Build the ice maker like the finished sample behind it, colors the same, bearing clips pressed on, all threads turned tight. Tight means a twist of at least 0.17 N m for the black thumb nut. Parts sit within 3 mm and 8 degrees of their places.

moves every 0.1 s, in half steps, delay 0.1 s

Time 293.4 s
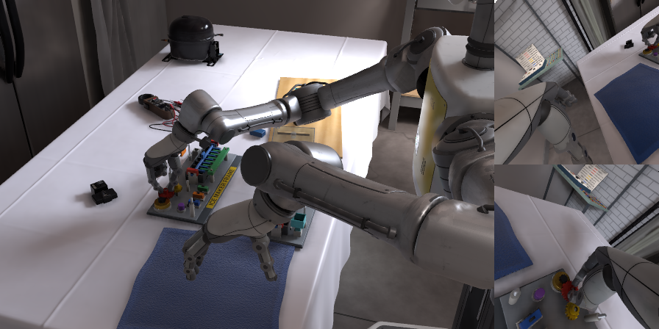C534 R448711540500600501402500479003t516536634i517560634m507548568r489546561e545679593 L495660412500600500599500484104t509510633i525388635m506387635r489387631e572593339

hold
R502506502
hold
R499502506
R497502506
R497502506
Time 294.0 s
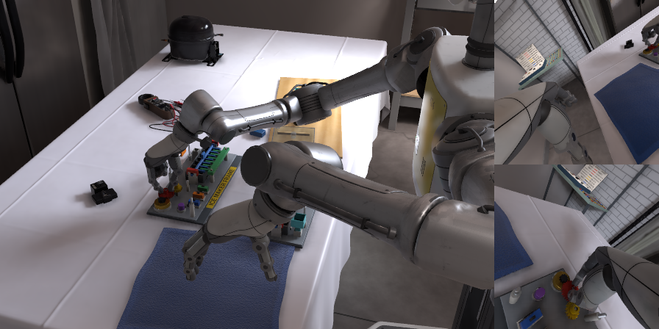C534 R448711540500600501402500479002t516536634i517561634m507548568r489546561e546679593 L495660412500600500599500484104t509510633i525388635m506387635r489387631e572593339

R499500508
R503500506
R504502504
R504504504t504517495i502489496
R502506504
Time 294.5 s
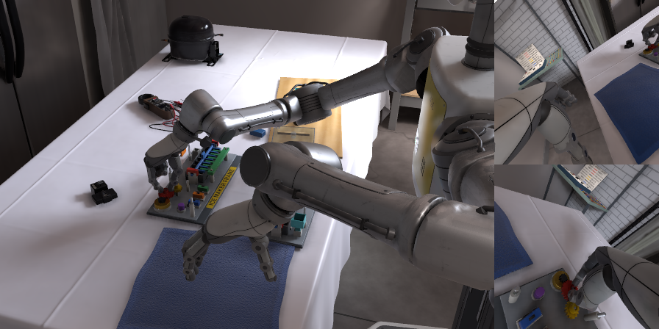C534 R448711540500600501402500479002t516537634i517561634m507548568r489546561e546679593 L495660412500600500599500484104t509510633i525388635m506387635r489387631e572593339

R502506504
R501506506
R501504508
R499504508
R501502510
R503500508
R504502504
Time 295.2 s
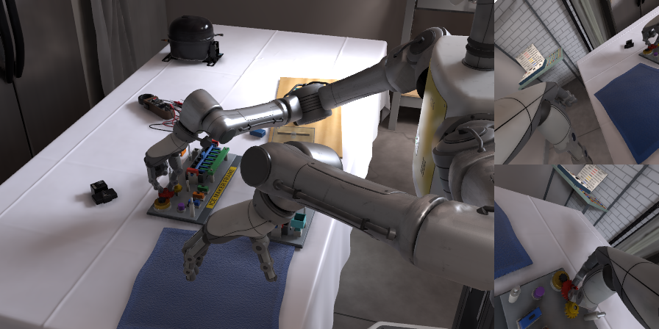C534 R449711541500600501402500478002t516537634i518562635m507548568r489546561e546679593 L495660412500600500599500484104t509510633i525388635m506387635r489387631e572593339

R504504504
hold
R504506504
hold
R503504506
hold
R505502507
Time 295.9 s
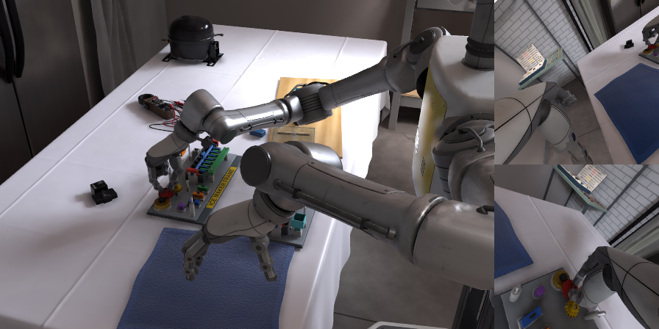C534 R449711541499600501402500478001t517539634i517563635m507549568r489546561e546679593 L495660412500600500599500484104t509510633i525388635m506387635r489387631e572593339

R505500507
R504500504
R502504502t503513496i502485495
hold
R502506504
R502506504
